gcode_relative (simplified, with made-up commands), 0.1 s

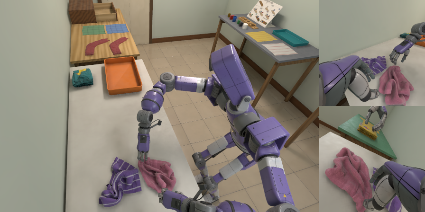R 572 -21 81, 1 2 -100, 35 94 2, 46, tips 15 16 124, 21 77 125, 4 78 125, -13 77 122. L 520 247 176, -21 -49 -85, -92 40 0, 29, tips 15 -25 124, 21 -69 125, 4 -69 125, -13 -69 122. Base. Camera 704 521 1034, -24 -66 -71, -96 29 5

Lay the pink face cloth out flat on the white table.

T1 G91 G1 X0.2 Y0.4 Z-3.5 A0.1 B0.1 C3.3 S46.1
